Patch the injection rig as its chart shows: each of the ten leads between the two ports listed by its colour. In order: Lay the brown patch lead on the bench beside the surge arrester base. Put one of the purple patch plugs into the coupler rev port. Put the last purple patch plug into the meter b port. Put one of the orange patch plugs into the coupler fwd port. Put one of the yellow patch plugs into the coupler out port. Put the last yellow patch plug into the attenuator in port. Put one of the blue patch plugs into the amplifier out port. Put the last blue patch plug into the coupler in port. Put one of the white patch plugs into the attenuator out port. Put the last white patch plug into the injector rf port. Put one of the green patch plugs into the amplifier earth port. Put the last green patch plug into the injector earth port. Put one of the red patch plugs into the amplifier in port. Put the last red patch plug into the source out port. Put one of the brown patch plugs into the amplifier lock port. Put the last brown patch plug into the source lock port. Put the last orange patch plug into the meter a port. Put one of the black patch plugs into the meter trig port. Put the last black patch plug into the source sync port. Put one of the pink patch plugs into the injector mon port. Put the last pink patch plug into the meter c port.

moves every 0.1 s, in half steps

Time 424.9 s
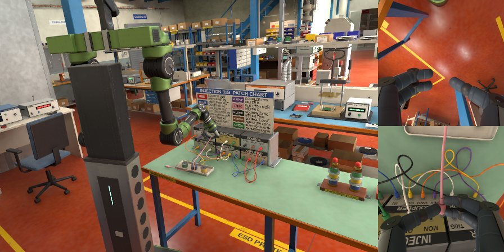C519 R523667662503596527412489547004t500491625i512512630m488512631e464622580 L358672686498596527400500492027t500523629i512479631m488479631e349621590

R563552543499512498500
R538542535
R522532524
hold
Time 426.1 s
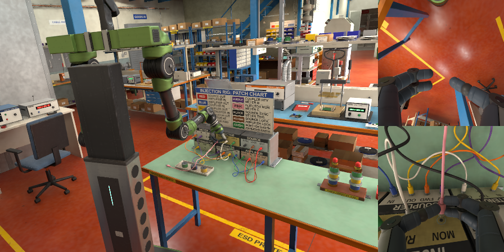C519 R533676670503597524415490552004t500491626i512512631m488512631e471620591 L358672686498596527400500492027t500523629i512479631m488479631e349621590

R508496510495500504500
R508498510497500503500
R508496510
R510498509
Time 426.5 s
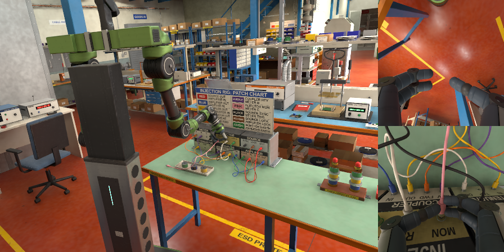C519 R535676671501597522415489552004t500491626i512512631m488512631e473619594 L358672686498596527400500492027t500523629i512479631m488479631e349621590

R510498509t500513491i500487492m500485491
R510498511t500515490i500486491m500483490
R509498512t500517487i500484489m500481488
R508498510t500518487i500483489
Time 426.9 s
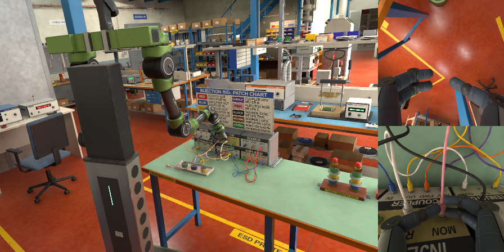C519 R535676672501598522415489552004t500491626i512512631m488512631e474618596 L357672686498596527400500492027t500523629i512479631m488479631e349621590

hold
hold
R511496513
R516496520
R518496525
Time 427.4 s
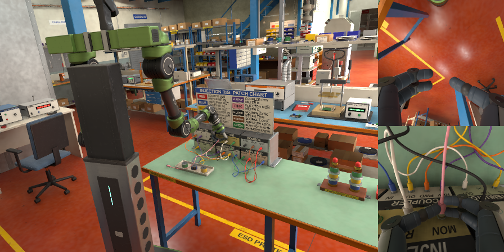C519 R536676673501598522415489552004t500491626i512512631m488512631e475618596 L357672686498596527400500492027t500523629i512479631m488479631e349621590

R518496525
R517494523
R517496522
R512496515
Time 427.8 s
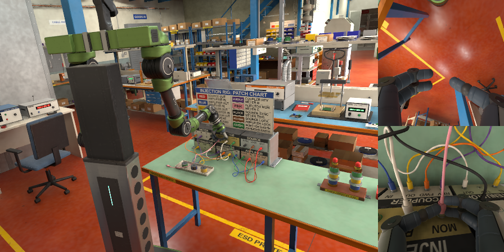C519 R536676673501598522415489552004t500491626i512512631m488512631e476617598 L357672685498596528400500492027t500523629i512479631m488479631e349621590

R505498509
R501498502
R497498497
R497500497
